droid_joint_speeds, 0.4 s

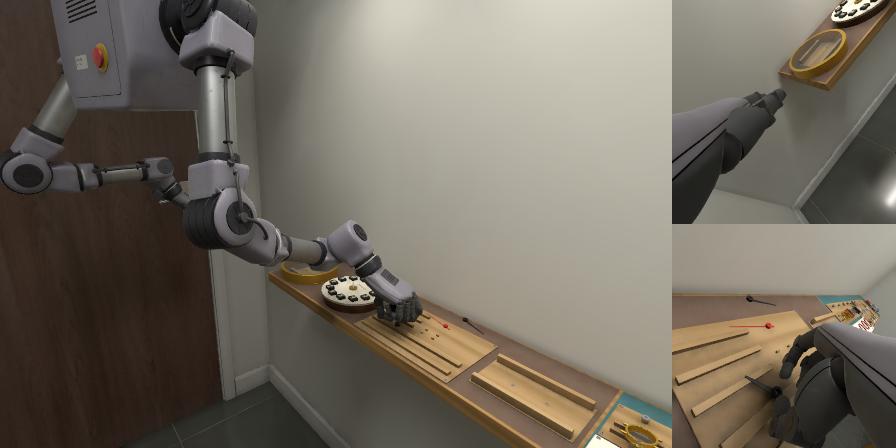R joints -21 14 89 -30 -65 96, 281 -468 15, 2 -6 -100, 21 -98 6, 9, tips 15 30 108, 22 64 110, 5 43 74, -11 40 66, -27 38 59. L joints -40 10 131 27 -58 -33, 241 239 108, 0 0 -100, -82 57 0, 29, tips 56 -104 75, 30 -143 96, 5 -153 102, -20 -145 97, -44 -123 85. Torso joints 660. Base. Camera -405 -804 466, 77 58 -28, 60 -80 0

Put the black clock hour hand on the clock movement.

[0.02, -0.02, -0.08, -0.03, 0.06, 0.03, 0.91, 0.000, 0.000, 0.000, 0.000, 0.000, 0.000, 0.000, 0.000, 0.000, 0.000, 0.000, 0.000, 0.000, 0.000, 0.000, 0.00, 0.00, 0.00, 0.00, 0.00, 0.00, 0.70, 0.000, 0.000, 0.000, 0.000, 0.000, 0.000, 0.000, 0.000, 0.000, 0.000, 0.000, 0.000, 0.000, 0.000, 0.000, 0.000, 0.000, 0.000, 0.000]
